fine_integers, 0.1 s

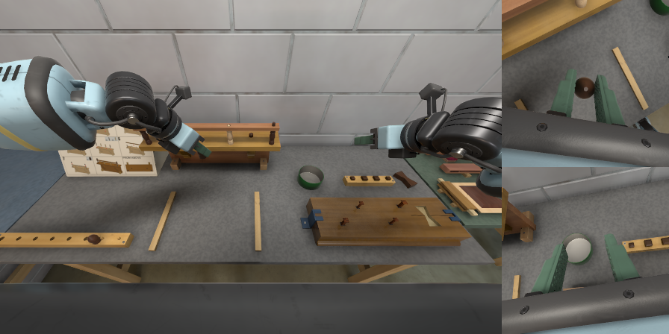R 507 -322 1116, 74 6 -67, 8 -100 0, 46. L 499 137 1088, 39 -32 -86, -64 -76 0, 23. Base. Head 0 47. Camera 142 0 1400, 68 0 -73, 0 -100 0
50726,-32236,111550,-28357,-1127,-12667,4642,49938,13650,108786,26990,-9878,7339,2297,0,0,0,3,8198

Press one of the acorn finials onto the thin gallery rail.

50714,-32242,111568,-28343,-1136,-12669,4642,52122,9139,110483,27210,-9263,7443,1002,18,1,-4,-1,8201
